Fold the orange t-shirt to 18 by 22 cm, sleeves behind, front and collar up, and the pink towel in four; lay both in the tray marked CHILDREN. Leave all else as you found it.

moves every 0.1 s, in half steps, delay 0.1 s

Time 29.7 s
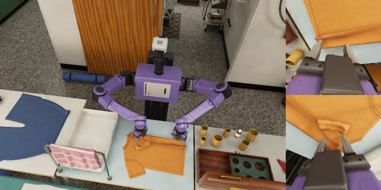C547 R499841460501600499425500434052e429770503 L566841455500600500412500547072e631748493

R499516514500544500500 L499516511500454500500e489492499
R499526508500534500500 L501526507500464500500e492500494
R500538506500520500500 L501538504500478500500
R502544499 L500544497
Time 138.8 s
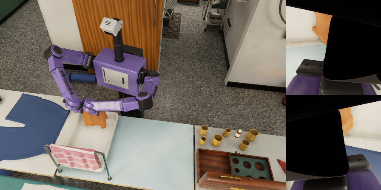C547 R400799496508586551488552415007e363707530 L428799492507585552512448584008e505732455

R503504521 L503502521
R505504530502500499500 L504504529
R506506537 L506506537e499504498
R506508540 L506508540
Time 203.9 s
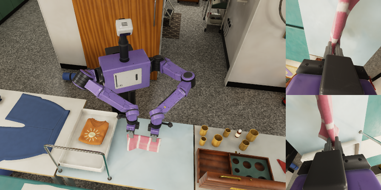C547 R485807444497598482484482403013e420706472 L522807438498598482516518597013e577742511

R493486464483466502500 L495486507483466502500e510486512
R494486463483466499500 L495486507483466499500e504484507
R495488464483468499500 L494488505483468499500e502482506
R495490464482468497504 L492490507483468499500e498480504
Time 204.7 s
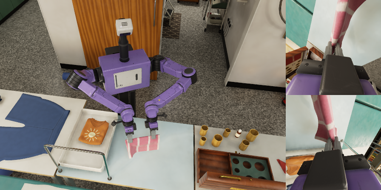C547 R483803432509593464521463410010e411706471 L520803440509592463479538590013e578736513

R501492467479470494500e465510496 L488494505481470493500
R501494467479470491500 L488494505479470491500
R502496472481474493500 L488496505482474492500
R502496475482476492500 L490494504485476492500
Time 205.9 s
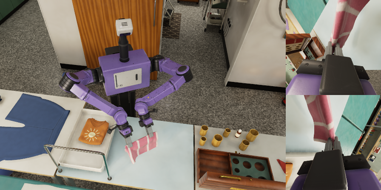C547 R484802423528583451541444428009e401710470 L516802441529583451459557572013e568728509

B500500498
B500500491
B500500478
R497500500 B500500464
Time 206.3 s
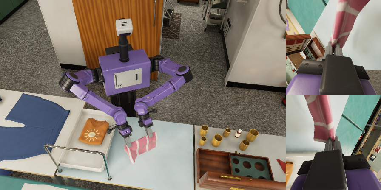C547 R482802422528583451540444427009e400710470 L515802440528583451460556572013e568728508

L496498498 B500500452
R494500500 B500500442
B500500433
R496498501 L498500501 B500500427
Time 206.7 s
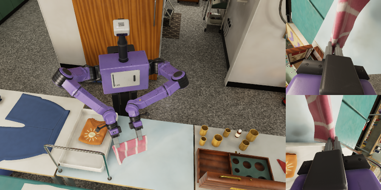C547 R457802422519583447527444422009e385710484 L493802434519583447473556578013e556728491

B500500423
R497498503500502500504 L498500501 B500500421
R498500501 B500500420
B500500423
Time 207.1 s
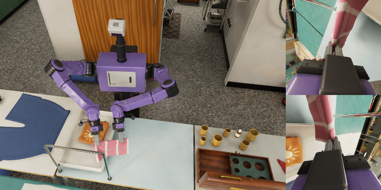C547 R425802428506583444508444418009e369710504 L462802431507583444491556582013e537728473

B500500428
B500500435
B500500444
B500500455
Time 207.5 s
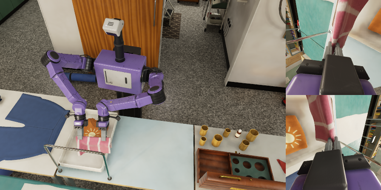C547 R400802438495583444492444418009e359710524 L437802435496582444507557582013e518728461

R502498499 L504500502 B500500467
L506500500 B500500480
R503498497
R504500499498500501500 L506498498
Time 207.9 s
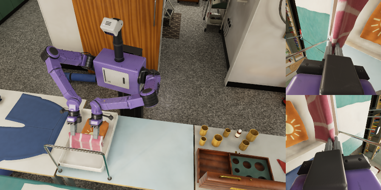C547 R392802443492583444487444418009e357710532 L429802437492582444513557581013e512728458

hold
hold
R498500501500500500500 L500500500
Le503508497
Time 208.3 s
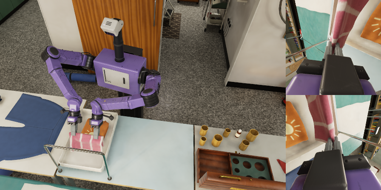C547 R393802443491582444488443419009e357710531 L430802437492583444513557582013e512728458

hold
hold
hold
hold
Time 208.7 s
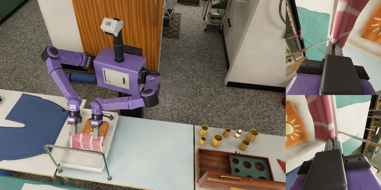C547 R393802443492582444488443418009e357710531 L430802437492582444513557581013e513729457

hold
R500500500500500500500
hold
hold
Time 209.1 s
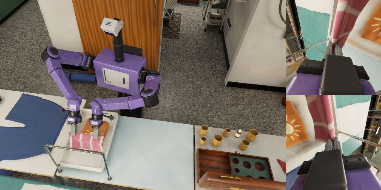C547 R393802443492582444488443418009e357710531 L429802437492582444513557582013e513729457

hold
hold
hold
hold
hold
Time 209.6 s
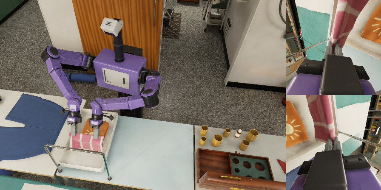C547 R393802443492582444488443418009e357710531 L429802437492582444513557581013e513729457

hold
hold
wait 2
R496500493497500500500 L496500493497500500500
R490502482494500500500 L493502482494500500500
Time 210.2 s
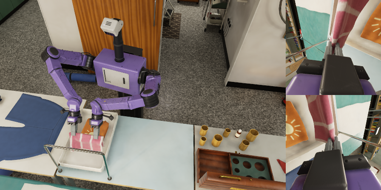C547 R393802443492582444488443418009e357710531 L429802437492582444513557581013e513729457

R485504468490500501500 L487504469490500501500
R480506456486500502500 L482506458487500503500
R477506446484500503500 L478508447484498503500e483518496
R474508440483500502500 L477508440483498502500e480522496
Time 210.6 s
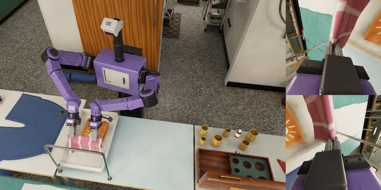C547 R390803437491579439489439422009e357713529 L427803432491579440512561578013e510730457

R475508434481500503500 L477508437483498502500
R476508433481500503500 L478510435483500502500
R478508432483500502500 L479510433484500503500
R479508433484500503500 L482510434484502503500e483526496
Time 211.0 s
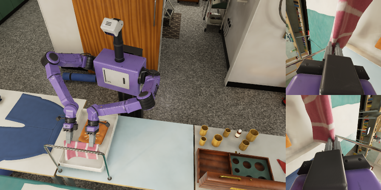C547 R387804428491574433490433427009e357717525 L423804422491574433511567573012e507733457

R481508432486500502500 L484508432485500505500e486526496
R484506432486500502500 L485508431487500503500e486528496
R484506432486500502500 L485508431487500503500e485526497
R484508432487500503500 L486508432489502502500
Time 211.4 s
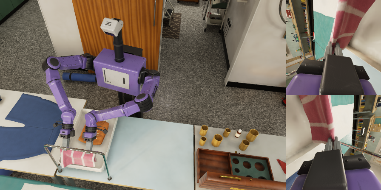C547 R383806417490568428490427432009e358722520 L420806411490568427510573567012e504737456

R485512434489502502500 L486512435489502502500
R487520437490502501500 L489520438490502501500
R489534451 L492536451
R492548467 L495548467e484536500
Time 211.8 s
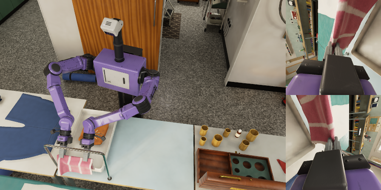C547 R381808405489564424491423437009e361729514 L418808400489563423509577563012e500741456

R496554483 L497554481e484536500
R498550491 L498550491e489538499
R499540496 L502542496e493524501
R499530498 L502532499e496518501
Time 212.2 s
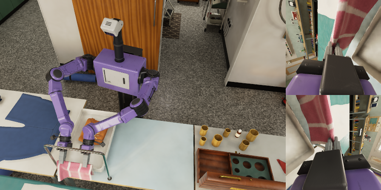C547 R380817401489563423491422438009e363738509 L417817395489562423510578562012e497749457

R500518500
L501508502
hold
hold
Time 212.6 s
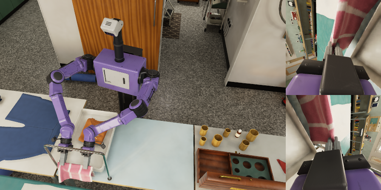C547 R380821401489563423491422438009e363740509 L417820395488562423510578561012e497750457

hold
hold
hold
hold
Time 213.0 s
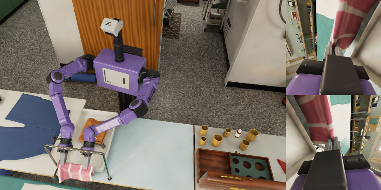C547 R380821401489563423491422438009e363740509 L417820395488562423510578561012e497750457

hold
hold
hold
R500502506 L502502506
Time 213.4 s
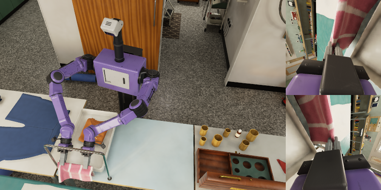C547 R380821401489563423491422438009e363740509 L417820395488562423510578561012e497750457

R501504513 L502504511
R503508521 L504508523
R503512531 L505512530
R506514537 L507516539
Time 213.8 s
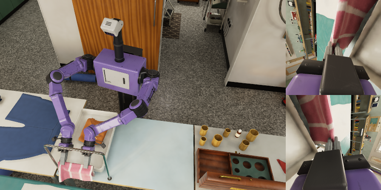C547 R380821402489563423491422438009e361740510 L417821397488562422510578561012e497750457

R507516542 L507516542
R507516544 L508518543e506506498
R505518546498500501500 L508518546
R505518546 L508518546
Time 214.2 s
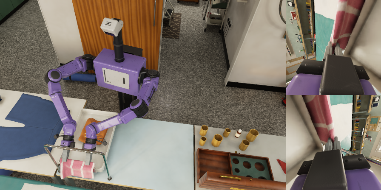C547 R381824410489562423491422438009e356741514 L418824404488562422510578561012e498750456

R505518546 L508518546
R505518546 L507518544
R505518546 L508518546
R505518546 L508518546
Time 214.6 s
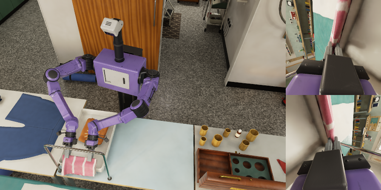C547 R382827417489562422491422439009e353742516 L419827411488562422510578561012e498750456

R507518544 L508518546e497510500
R507518544e477516522 L508518546e499512498
R507520544 L507520544
R505520546 L507520544501498502500
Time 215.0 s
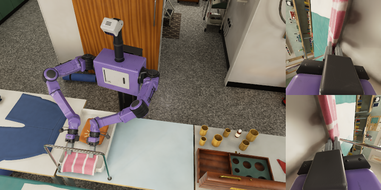C547 R384830424489562422491422439009e350744519 L421830419488562422510578561012e498751456

R504520544503500500500 L507522544503498500500
R504524544506500500500 L507524544507498499500
R505526543510502499500 L507526544509500498500
R506526540511502498500 L506524540511500498500
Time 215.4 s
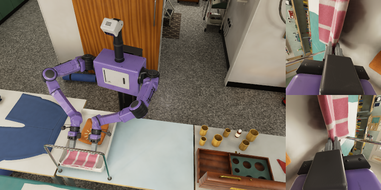C547 R385833432489563423491422438009e347746523 L422834426489563423509578562012e497752457

R505522536511500498500 L506522534511500498500e504510499
R504518529510500499500 L505518527511500498500
R501514520507500499500 L504514520
R502508511 L502508511504500499500
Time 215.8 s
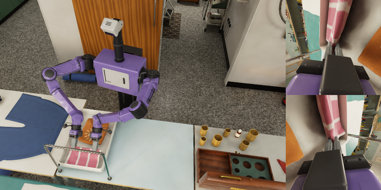C547 R385837438489568427490426433009e346746523 L423838433489568427510573567012e496753457

R501504504503500500500 L502504506503500500500
L501500502
R500500500
hold
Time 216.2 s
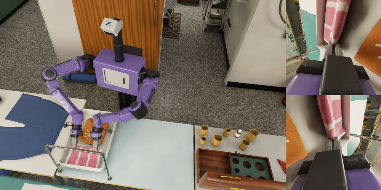C547 R386839440489569429490428432009e346746523 L423839434489570429510572569012e497754457

hold
R500502506 L501502504
R501504510502500499500 L502506509502500499500
R503510516504502499500 L505510515504500499500
R504514520506502498500 L506514519
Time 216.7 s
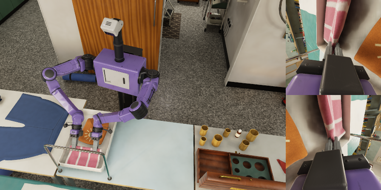C547 R386839440489569429490428431009e346746524 L423839435489570429510572569012e496754457

R505520524507500499500 L508520522507500499500
R505522524509500498500 L508524525509500498500
R506524522510500499500 L507524520509500498500
R504522517509500498500 L504522517507500499500
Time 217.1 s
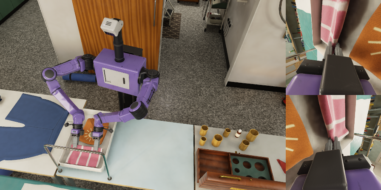C547 R387842444490572432489431428009e346747524 L424842439490573432511569572012e496755457

R503520513507500499500 L505520512507500499500
R502516509 L504514507e504510499
L504508505e504510499
R500504503503500500500 L503504503
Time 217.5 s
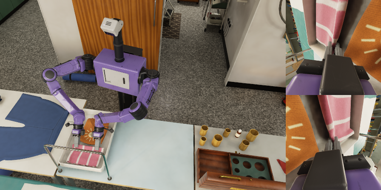C547 R388845446490575434489434426009e346748523 L424845441490575435511566574012e496757457

L501502502
hold
hold
R498500501500500500516 L500500500500498500515
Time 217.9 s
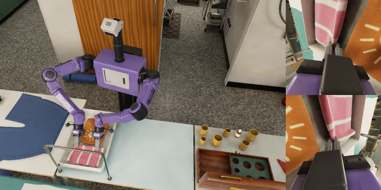C547 R388846446490575435489434426009e346747523 L425846441490575435511566574012e497757457

hold
hold
hold
hold
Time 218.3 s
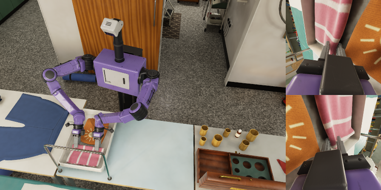C547 R387846447490575435489434426025e346747523 L425846441490575435510566574027e496757457

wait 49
R501494504 L502494506
R504488510 L502488511
R504480517 L503478519
R504472523 L504472526
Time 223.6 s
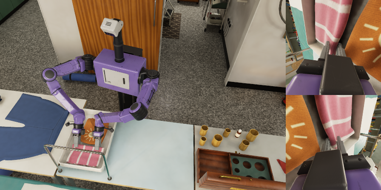C547 R388845447491575435489434426025e346747523 L425845442490575435510566574027e496757457

R505464527 L505462527
R504456529502500499500 L506456529502500499500
R502452527504500499500 L505452527504500499500e513474497
R501450526507500499500e491458526 L505450524509500498500
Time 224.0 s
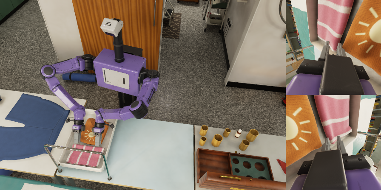C547 R388837453491576435489435425025e343741528 L426837447490576435511565575027e497751456

R501450523513500499500e496454522 L506450522511500498500
R500450518514500498500e500452521 L507450518514500498500
R499448517517500498500 L506448516516500497500
R497448515517500498500 L507448515516500497500
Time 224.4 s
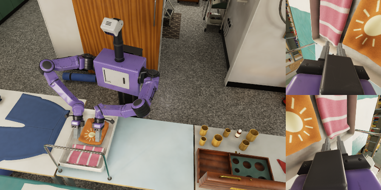C547 R388830456491580440488439421025e343736531 L427830450491580440511560579027e500748456

R496448514519500497500 L508446512517500498500
R495448512519500497500 L509448511519500497500
R494446511520500499500 L511446509519500497500e533476498
R492448509520500499500 L511448509520500496500
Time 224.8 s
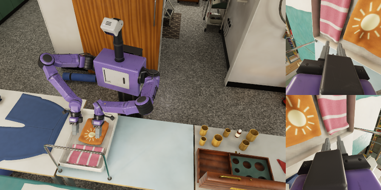C547 R388821458493585449487448415025e344726535 L428821452492585449512552585027e505741455

R491452508519502497500 L511452506519502497500
R492458507519502497500 L508458503517500498500
R494466505514500498500 L507468502514500498500
R497476503511500498500 L506476500511500498500
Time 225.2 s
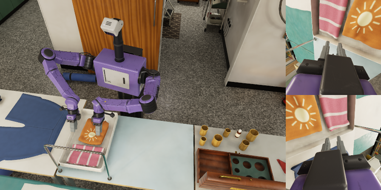C547 R386813460494591458486458410025e346718538 L430813453493591458514542590027e510738455

R497486500 L503486500
hold
R500498500
hold
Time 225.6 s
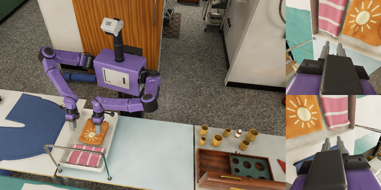C547 R386811460494592462486461409025e347717539 L430810453494592462514539591027e512736455

hold
R499496508501500502540 L507496508502500499540
R497492518503500500540 L516492515502500499540
R495486531506500500540 L525486526504500499540e520492501
R494482542507498499529 L531482536507500499527e525488502
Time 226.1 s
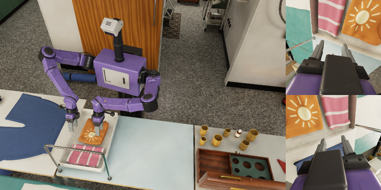C547 R386810461494593462486462409067e346716541 L432810455495592462514538591082e513735455

R495478552510498499500e481498545 L539478545509500498500e532486504
R495474555510500499500 L543476550510500499500
R493476553510500499500 L541476547509498498500
R494478548508500501500 L537480542509498498500
